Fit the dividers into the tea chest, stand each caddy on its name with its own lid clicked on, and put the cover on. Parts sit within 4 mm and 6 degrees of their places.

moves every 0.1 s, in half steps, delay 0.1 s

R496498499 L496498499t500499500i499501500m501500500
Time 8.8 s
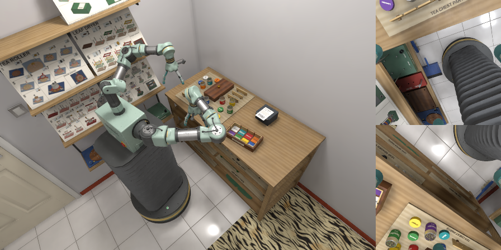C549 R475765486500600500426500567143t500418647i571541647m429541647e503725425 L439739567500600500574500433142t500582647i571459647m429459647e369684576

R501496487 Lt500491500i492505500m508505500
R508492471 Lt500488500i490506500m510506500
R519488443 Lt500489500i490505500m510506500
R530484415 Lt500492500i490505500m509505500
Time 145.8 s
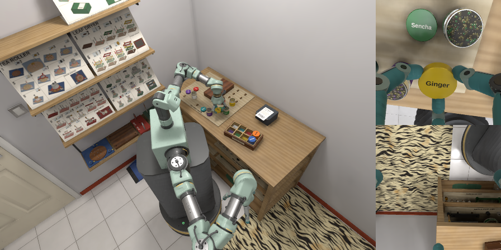C549 R524760344500600500484500599143t500418647i571541647m429541647e483723292 L514802541500600500598500480042t500528646i526485646m475486646e454728576

L603484593500492500500
L605490598500492500500
L601494597503492499500
L595494590503494499500
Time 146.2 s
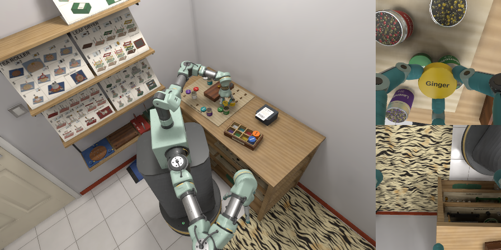C549 R525760344500600500484500599143t500418647i571541647m429541647e483723292 L530799555499600499599501484042t500528646i526485646m475486646e462726574

L580494575503494499500
L561494557
L537496537
L519496518501498498500
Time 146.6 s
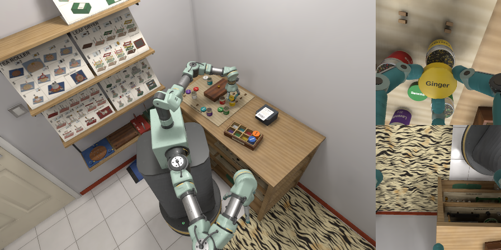C549 R525760344500600500484500599143t500418647i571541647m429541647e483723292 L542799567499600500599501487042t500528646i526485646m475486646e472726571

Li466518479
hold
hold
hold
L499510497
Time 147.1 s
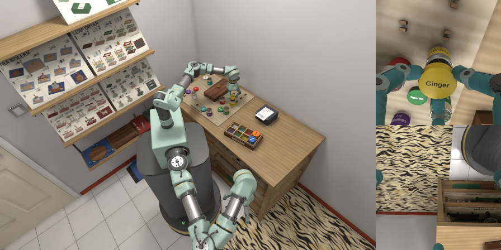C549 R525760344500600500484500599143t500418647i571541647m429541647e483723292 L544799568500600500599500488042t500528646i525484646m475486646e474726570

L499522497
L499530497
L499530497
L498526499i467521479
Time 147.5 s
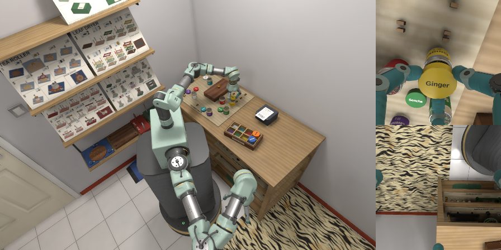C549 R525760344500600500484500599143t500418647i571541647m429541647e483723292 L544802568500600500599500488042t500528646i525484646m475486646e475728569

L498520499
L498514499
L498506499
hold
